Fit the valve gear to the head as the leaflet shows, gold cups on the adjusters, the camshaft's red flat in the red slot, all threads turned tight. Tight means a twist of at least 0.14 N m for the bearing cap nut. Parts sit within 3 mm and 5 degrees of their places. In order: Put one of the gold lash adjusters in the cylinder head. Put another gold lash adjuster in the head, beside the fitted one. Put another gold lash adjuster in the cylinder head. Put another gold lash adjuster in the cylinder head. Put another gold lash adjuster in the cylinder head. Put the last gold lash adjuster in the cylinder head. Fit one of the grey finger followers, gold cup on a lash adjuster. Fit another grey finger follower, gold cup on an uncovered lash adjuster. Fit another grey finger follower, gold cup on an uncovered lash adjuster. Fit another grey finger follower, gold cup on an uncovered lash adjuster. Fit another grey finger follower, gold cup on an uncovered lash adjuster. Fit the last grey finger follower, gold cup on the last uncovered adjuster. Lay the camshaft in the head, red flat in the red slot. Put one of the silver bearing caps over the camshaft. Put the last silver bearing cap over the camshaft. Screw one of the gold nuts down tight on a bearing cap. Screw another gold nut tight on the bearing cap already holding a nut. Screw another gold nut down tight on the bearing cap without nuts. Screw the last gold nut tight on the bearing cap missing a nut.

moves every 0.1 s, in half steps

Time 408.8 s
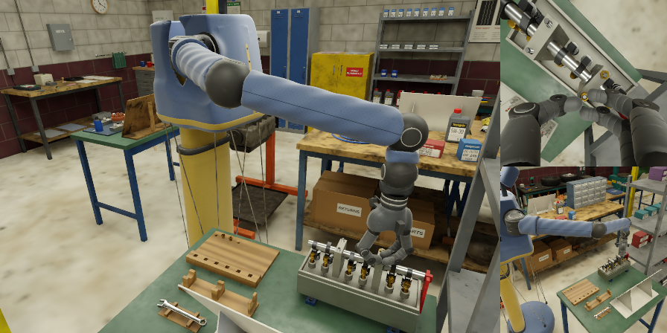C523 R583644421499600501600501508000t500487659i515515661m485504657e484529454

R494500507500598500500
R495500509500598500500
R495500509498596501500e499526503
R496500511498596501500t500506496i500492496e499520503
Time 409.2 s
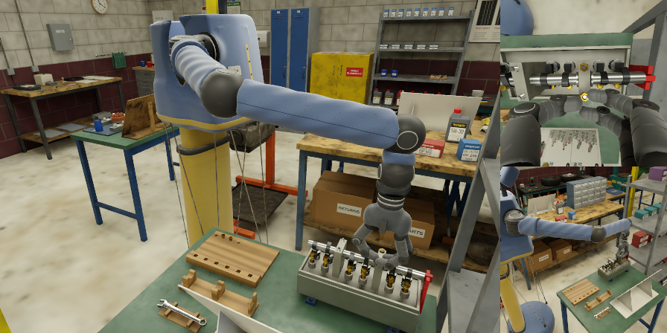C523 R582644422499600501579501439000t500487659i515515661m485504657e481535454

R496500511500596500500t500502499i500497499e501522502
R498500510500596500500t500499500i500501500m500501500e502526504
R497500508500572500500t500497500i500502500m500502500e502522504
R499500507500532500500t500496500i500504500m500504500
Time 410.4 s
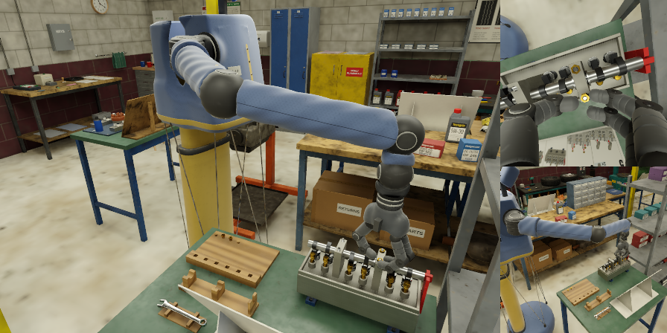C523 R582644422499600501573501431013t500481659i515517660m485516660e482534454

R504494500498404501500
R505496502499404498500
R505496502500402500500e523482507
R506496504500400500500
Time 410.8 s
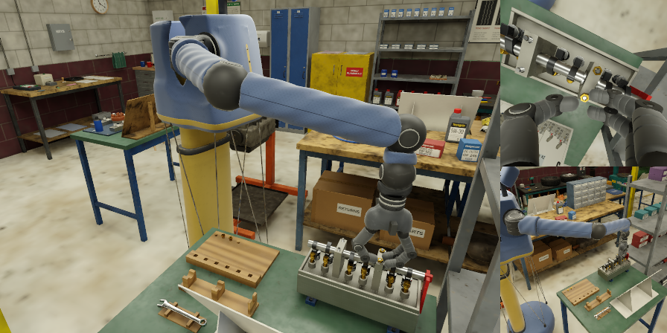C523 R583644422499600501600501497013t500481659i515517660m485516660e484529454

R509494505500400500500e527474510
R504496505500400500500
R505494506500400500500
R502498510500400500500
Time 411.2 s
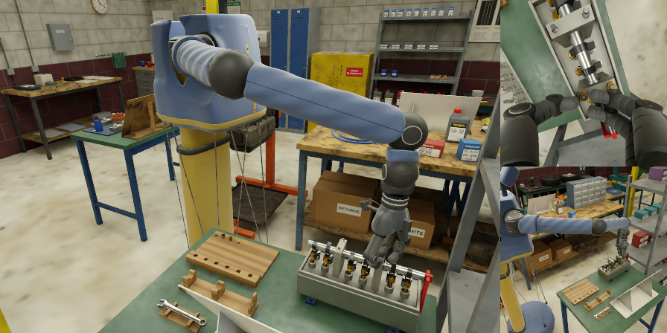C523 R584644422499600501574500567013t500481659i515517660m485516660e487523455

R504496509500398500500
R502496508500396500500e519476507
R500496509500396500500e519470509
R500494509500394500500e517470508
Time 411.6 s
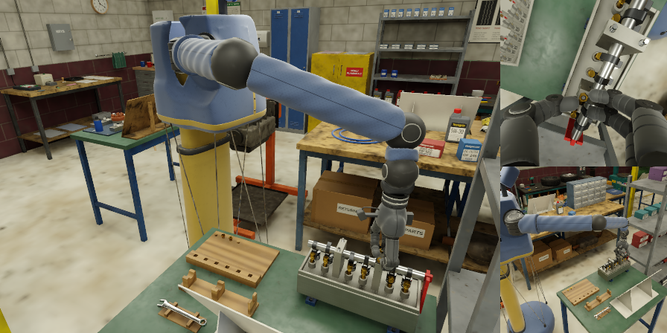C523 R585644424499600500506500600013t500481659i515517660m485516660e489516456

R500494509500394500500e514472507
R498496510500396500500e515472509
R498496510500394500500e516470510
R495498509500394500500e516472510
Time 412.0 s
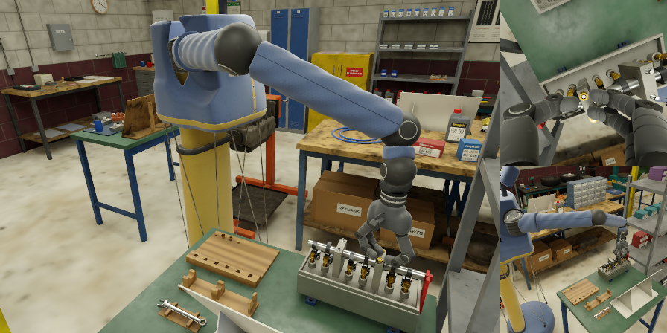C523 R584644425499600500432500573013t500481659i515517660m485516660e491508458

R494496507499394498500e513470509
R494496505499394498500
R491496504500394500500
R493494503500394500500
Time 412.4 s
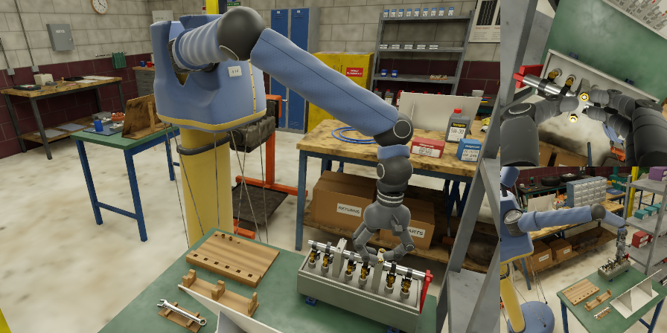C523 R583644426500600500400500502013t500481659i515517660m485516660e493500460

R492496502500392500500t500501500i500499500m500499500
R494494501500394500500t500505500i500495500m500495500
R496496500500402500500e521488512
R495496498500418500500t500505500i500495500m500495500e511504504
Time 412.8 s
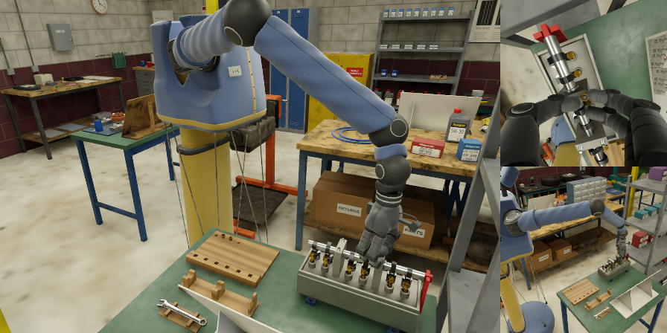C523 R582644425500600501428501431007t500485659i515515660m485513660e497493463

R496498502500454500500t500504500i500500499m500495500
Rt500499500i500500499m500495500
Rt500500499i500498499m500500499
Rt500502497i500495498m500499498
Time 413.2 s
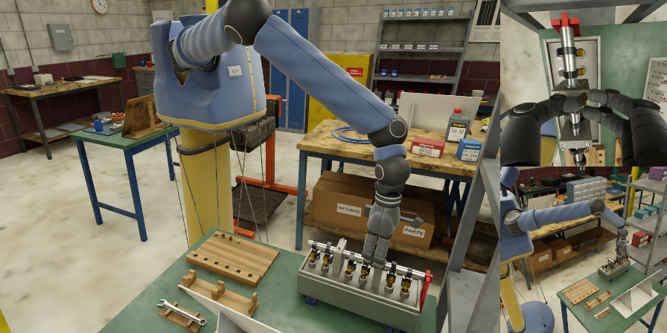C523 R581644425500600501443501418003t500486659i515514660m485508660e497493463

R500496504500514500500t500506496i500493497m500497497
R503496505500554500500t500508495i500492496m500495497
R503496507500592500500t500507496m500496498
R505498506500608500500t500508496i500490496
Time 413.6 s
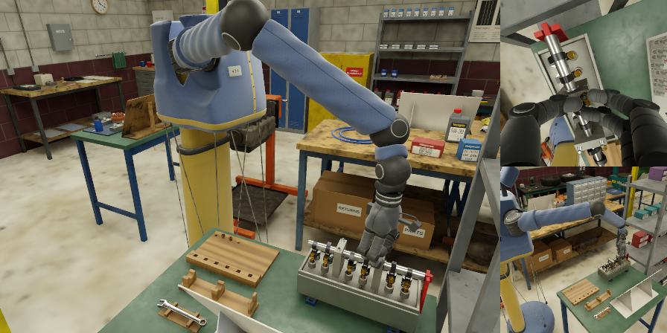C523 R582644425500600501417501444001t500486658i515514661m485505657e494497461

R505498506500608500500
R504498505500606500500m500499500
R506498504500606500500i500489495
R505498502500606500500
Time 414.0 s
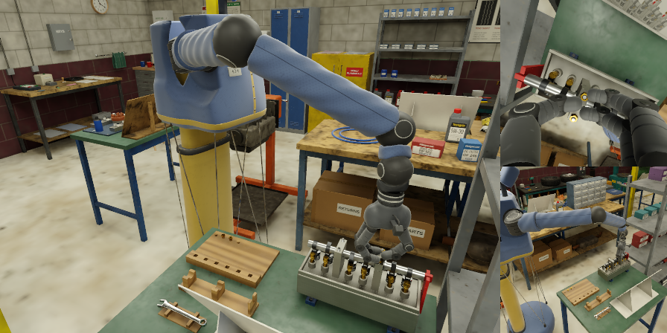C523 R584644425500600500402500522000t500487659i515515661m485504657e490506458

R505498502500606500500e505544497
R503500501500606500500
R503500501500604500500
R502500499500606500500
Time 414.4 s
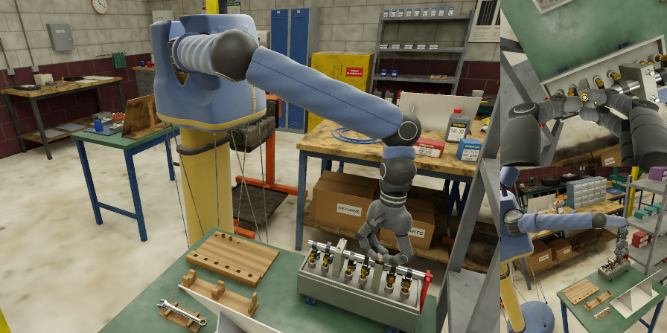C523 R585644424500600500447500585000t500486659i515514661m485504657e489514456

R502500499500606500500
R500500500500604500500
R500500500500604500500e508532503
R498500501500604500500
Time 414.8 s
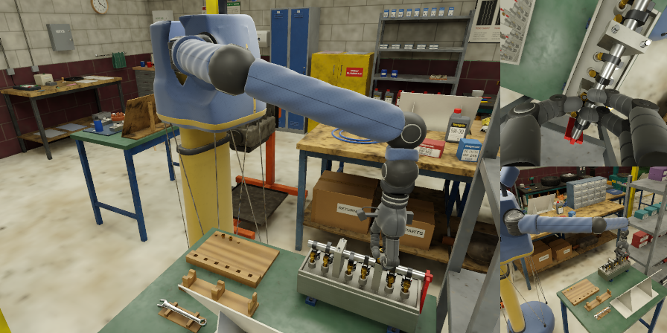C523 R585644423499600500524500597000t500486659i515514661m485504657e487521455

R498500501498602501500
R496500500498602501500
R496500502500602500500
R495500503499600498500e502528499
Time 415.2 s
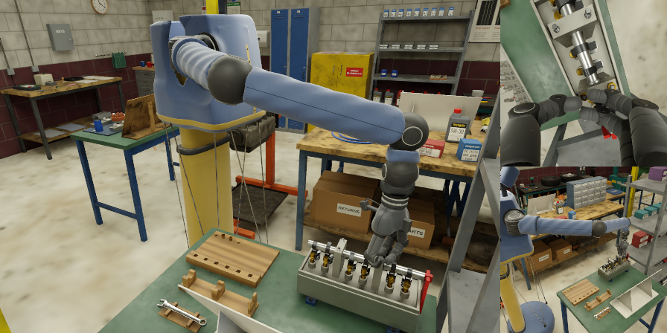C523 R584644422499600500585501553000t500486659i515514661m485504657e486528455

R495500503499600498500
R494500505500600500500
R494500505500598500500
R494500507500596500500
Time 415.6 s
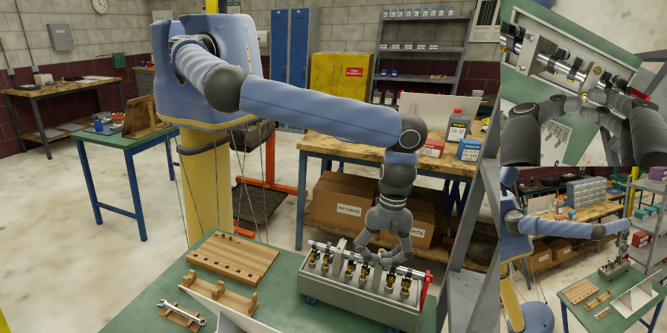C523 R583644422499600501598501481000t500486659i515514661m485504657e483533454

R494500507500596500500e501526502
R495500509500596500500e501522502
R495500509500596500500t500505498i500494497e501526502
R498500510500596500500t500501500i500499500e497524503
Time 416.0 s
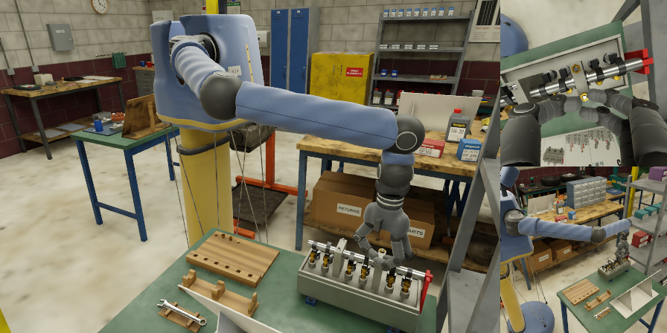C523 R582644422500600501561501421000t500487659i515514661m485504657e481537454

R498500510498588501500t500498500i500501500m500501500
R499500507498552501500t500497500i500503500m500503500
Rt500495500i500504500m500505500
Ri500505500m500509501
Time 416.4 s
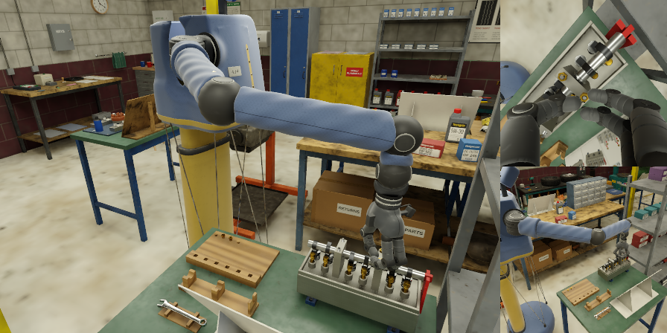C523 R581645423500600500523501403005t500484659i515516661m485506656e480540454

Ri500501499m500509502
R497496503500500500500m500507503
R499496503500492500500m500504502
R501496502500456500500m500503502e512482503
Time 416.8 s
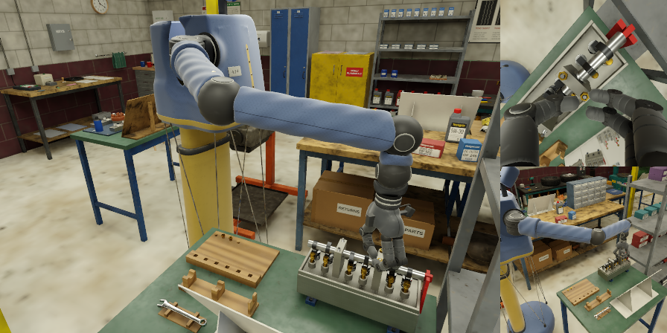C523 R581644423500600501526501403013t500482659i515518661m485515659e480539454

R502496499500420500500
R504494498500406500500
R504496498500404500500
R504496498500402500500e520478506
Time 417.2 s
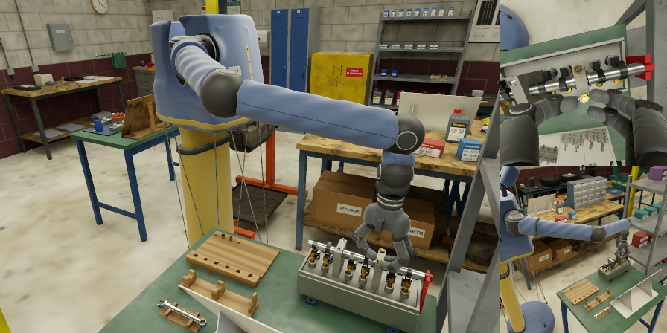C523 R582644422500600501579501439014t500481659i515518661m485517660e482534454

R504496500500402500500
R507494501500404500500
R506496504500402500500
R506496504500400500500
